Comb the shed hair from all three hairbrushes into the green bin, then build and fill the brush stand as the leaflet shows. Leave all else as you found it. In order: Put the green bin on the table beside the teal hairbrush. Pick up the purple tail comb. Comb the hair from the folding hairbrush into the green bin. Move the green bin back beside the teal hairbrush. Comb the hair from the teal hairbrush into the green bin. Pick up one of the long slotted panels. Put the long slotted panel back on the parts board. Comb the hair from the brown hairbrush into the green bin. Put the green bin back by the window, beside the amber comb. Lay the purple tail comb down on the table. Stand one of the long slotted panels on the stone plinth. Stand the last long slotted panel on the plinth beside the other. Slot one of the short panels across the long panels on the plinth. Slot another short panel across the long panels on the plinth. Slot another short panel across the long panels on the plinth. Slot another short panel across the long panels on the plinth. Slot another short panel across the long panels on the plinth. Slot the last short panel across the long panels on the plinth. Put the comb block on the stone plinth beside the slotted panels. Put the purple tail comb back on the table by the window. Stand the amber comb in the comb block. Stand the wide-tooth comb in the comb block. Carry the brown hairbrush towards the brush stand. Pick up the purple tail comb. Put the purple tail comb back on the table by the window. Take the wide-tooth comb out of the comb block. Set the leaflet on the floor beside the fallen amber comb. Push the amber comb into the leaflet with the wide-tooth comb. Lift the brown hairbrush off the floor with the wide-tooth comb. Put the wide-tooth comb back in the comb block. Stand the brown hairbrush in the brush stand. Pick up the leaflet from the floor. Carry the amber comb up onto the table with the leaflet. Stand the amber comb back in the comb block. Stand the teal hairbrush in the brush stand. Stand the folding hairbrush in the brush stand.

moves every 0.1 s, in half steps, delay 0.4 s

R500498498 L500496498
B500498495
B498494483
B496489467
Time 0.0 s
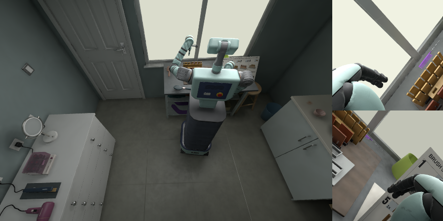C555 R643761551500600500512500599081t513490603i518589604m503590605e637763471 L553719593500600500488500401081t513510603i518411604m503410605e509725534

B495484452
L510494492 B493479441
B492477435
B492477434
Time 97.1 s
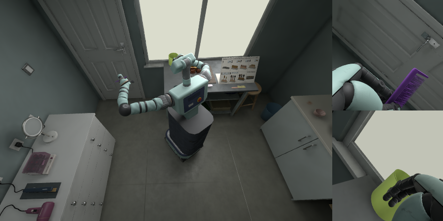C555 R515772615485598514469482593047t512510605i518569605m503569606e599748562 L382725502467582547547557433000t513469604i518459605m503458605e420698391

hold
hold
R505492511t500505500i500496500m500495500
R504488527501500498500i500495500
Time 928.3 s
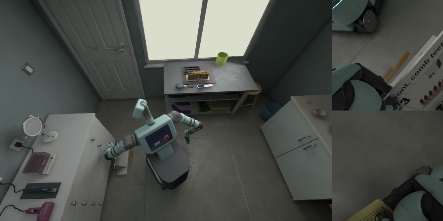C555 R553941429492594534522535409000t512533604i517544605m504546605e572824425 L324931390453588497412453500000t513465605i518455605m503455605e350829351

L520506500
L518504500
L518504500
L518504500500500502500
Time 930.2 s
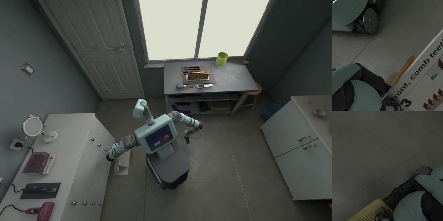C555 R553941429492594534522535409000t512533604i517544605m504546605e572824425 L335936390450587497413450500001t513468606i518454605m503454605e353832349

Lt500512499i500489500m500489500
Li500495500
hold
hold
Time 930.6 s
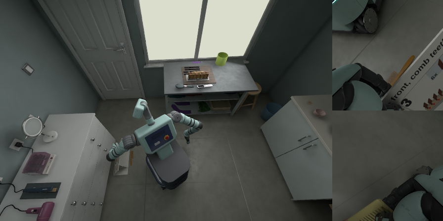C555 R553941429492594534522535409000t512533604i517544605m504546605e572824425 L335936390450587497413450500012t513473605i518447605m503448605e353832349

hold
hold
hold
hold
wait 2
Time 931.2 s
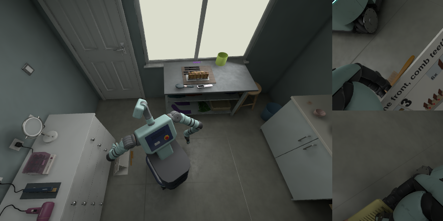C555 R553941429492594534522535409000t512533604i517544605m504546605e572824425 L335936390450587497413450500030t513482604i518440605m503439605e353832349

L504492498
L508488498
L510480500
L512474500
L516470500
L518470500
L522468500
L528464498
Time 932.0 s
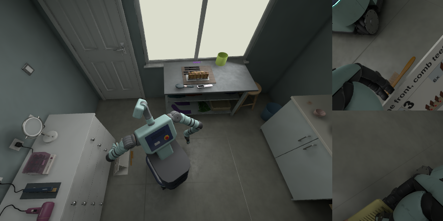C555 R553941429492594534522535409000t512533604i517544605m504546605e572824425 L336934390450587497413450500030t513482604i518440605m503439605e353831348

L538462501
L544458501
L548458501
L548458501
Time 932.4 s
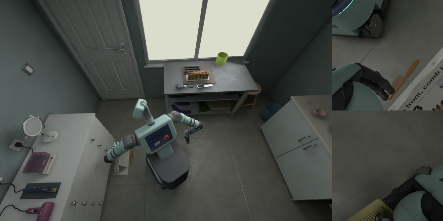C555 R553941429492594534522535409000t512533604i517544605m504546605e572824425 L340927391450587497413450500030t513482604i518440605m503439605e351827344

L548458501
L544460501
L534470501
L522480498
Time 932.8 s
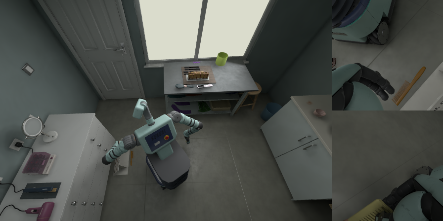C555 R553941429492594534522535409000t512533604i517544605m504546605e572824425 L349919391450586497413450500030t513482604i518440605m503439605e349822339

L510490500
L502496500
hold
hold
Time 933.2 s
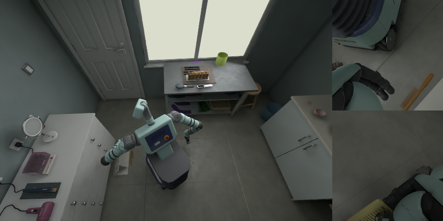C555 R553941429492594534522535409000t512533604i517544605m504546605e572824425 L358912391450587497413450500030t513482604i518440605m503439605e348820337

B500500502
B499502510
B498503522
B497505534
B497507545
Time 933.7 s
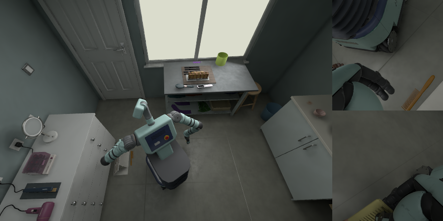C555 R553941429492594534522535409000t512533604i517544605m504546605e572824425 L360910391450587497413450500030t513482604i518440605m503439605e348819337

B496508554
B495509562
B494510569
B493510574
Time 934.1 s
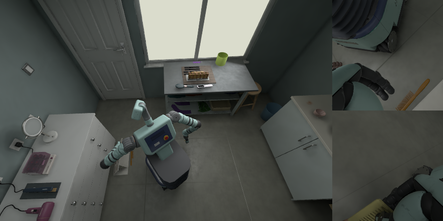C555 R548942432489594533528535410000t512533604i517544605m504546605e567824429 L358910382450587494413450495030t513482604i518440605m503439605e349819327

B493511576
B494511576
B494511575
B494511573
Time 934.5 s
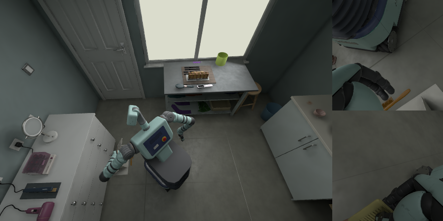C555 R532941439484594530544535417000t512533604i517544605m504546605e551824440 L354910355452587485416450479030t513482604i518440605m503439605e356819299

B494510567
B495508560
B496507552
L502496501 B496506542
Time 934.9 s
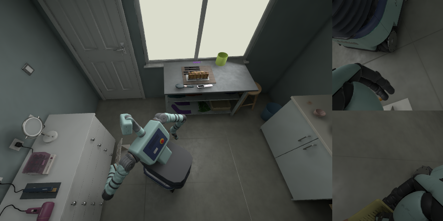C555 R510941444477594526562534430000t512533604i517544605m504546605e529824449 L356910321457587474423450460030t513482604i518440605m503439605e371819267

B497505531
B499503520
B500501509
B502501508
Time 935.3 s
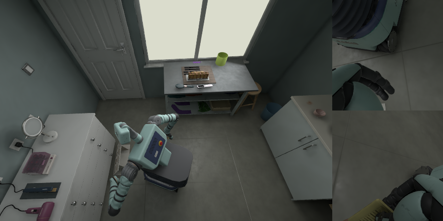C555 R492941444473594521574535442000t512533604i517544605m504546605e510824452 L364910294463587467432450446030t513482604i518440605m503439605e389819244

B505501516
B509501528
B512502540
B516504551
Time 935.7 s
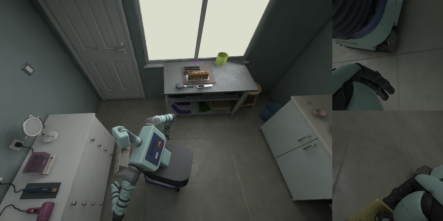C555 R486941443471594519578535448000t512533604i517544605m504546605e503824453 L368910285465587465436450442030t513482604i518440605m503439605e396819237

B518505560
B520505567
B522505572
B523505575
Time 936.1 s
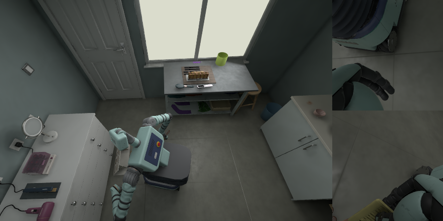C555 R474942443470594517582535454000t512533604i517544605m504546605e490824455 L370910277468587462441450437030t513482604i518440605m503439605e402820231

B523506576
B522506574
B521505571
B520505566
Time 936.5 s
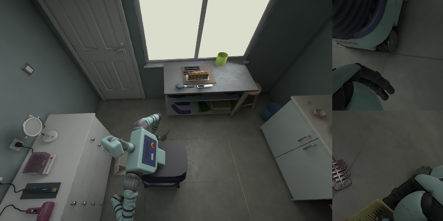C555 R446941440467594510589535471000t512533604i517544605m504546605e459824455 L377910256476587456455450426030t513482604i518440605m503439605e417819218

B518504558
B515503549
B512503539
B509502528
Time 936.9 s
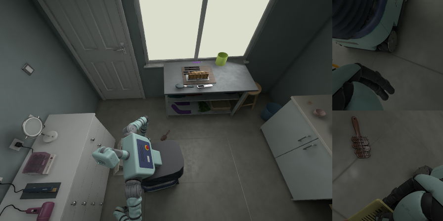C555 R415941430466594503594535492000t512533604i517544605m504546605e425824447 L389910235487587452472450418030t513482604i518440605m503439605e437819207

B505501516
hold
hold
hold
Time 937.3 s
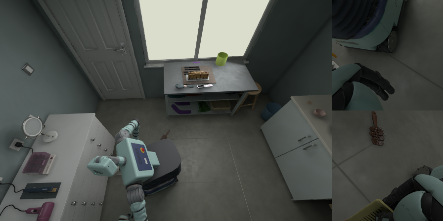C555 R395941420466594497594534507000t512533604i517544605m504546605e402824438 L400910223494587451485450415030t513482604i518440605m503439605e452819202

hold
E499500
E489500
E469501
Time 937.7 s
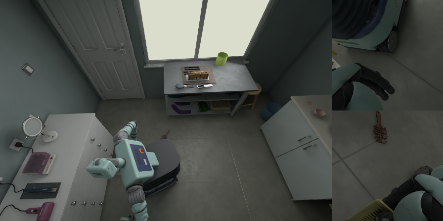C555 R392941417466594496593535509000t512533604i517544605m504546605e398824436 L402910221496587450488450414030t513482604i518440605m503439605e454819202

E442503
E413505
E387506
E365508
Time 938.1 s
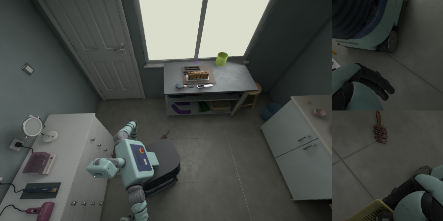C555 R392941417466594496593535509000t512533604i517544605m504546605e399824436 L402910221496587450488450414030t513482604i518440605m503439605e454819202

E348509
E337509
E333509
E337509
